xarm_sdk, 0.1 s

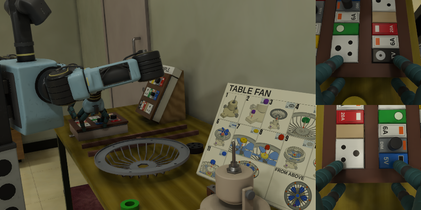R 303 36 63, 11 40 -91, 97 -26 0, 69, tips 19 -43 131, 19 43 131, -19 43 131, -19 -43 131. L 349 206 65, -14 -53 -83, -96 26 0, 69, tips 19 42 131, 19 -43 131, -19 -43 130, -19 43 131. Base. Camera -400 -1302 481, 60 77 -23, 78 -63 -6
right.set_servo_cartesian([302.6, 35.7, 63.2, 179.8, -24.5, 74.9])
right.set_gripper_position(527)
right.move_thumb(18.7, -42.9, 131.3)
right.move_index(18.6, 42.5, 131.4)
right.move_middle(-18.6, 43.0, 131.1)
right.move_ring(-18.6, -42.9, 130.5)
left.set_servo_cartesian([348.6, 206.3, 65.0, -180.0, -33.5, -105.2])
left.set_gripper_position(526)
left.move_thumb(19.0, 42.4, 131.1)
left.move_index(18.6, -42.9, 131.2)
left.move_middle(-18.6, -43.4, 130.1)
left.move_ring(-18.6, 43.1, 130.8)
base.move(0.0, 0.0, 0.0)

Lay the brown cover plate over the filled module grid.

right.set_servo_cartesian([303.4, 38.2, 62.6, 180.1, -25.0, 74.9])
right.set_gripper_position(529)
right.move_thumb(18.7, -42.1, 130.6)
right.move_index(18.6, 42.1, 131.2)
right.move_middle(-18.6, 43.0, 130.6)
right.move_ring(-18.6, -45.0, 131.6)
left.set_servo_cartesian([347.3, 203.2, 63.3, -179.8, -34.0, -105.4])
left.set_gripper_position(528)
left.move_thumb(19.0, 42.6, 131.1)
left.move_index(18.6, -43.2, 131.2)
left.move_middle(-18.6, -43.3, 131.2)
left.move_ring(-18.6, 41.4, 131.4)
